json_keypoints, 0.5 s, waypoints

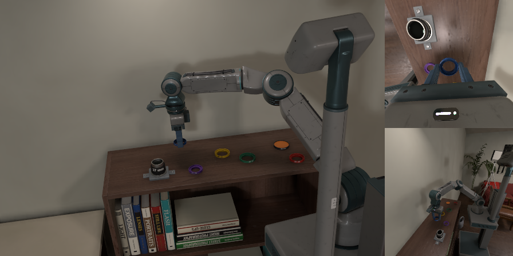R 510 406 92, 0 -1 -100, 99 -16 0, 46. Base. Camera -834 631 870, 86 -18 -47, -24 -97 -8
{"arm": {"points": [510.0, 407.5, 212.3, 477.2, 411.6, 92.3, 542.7, 400.7, 92.4]}, "base": [0.0, 0.0, 0.000]}

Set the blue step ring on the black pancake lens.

{"arm": {"points": [483.8, 466.4, 232.3, 464.6, 443.5, 112.7, 502.4, 485.3, 111.9]}, "base": [-0.1, 0.0, 0.001]}
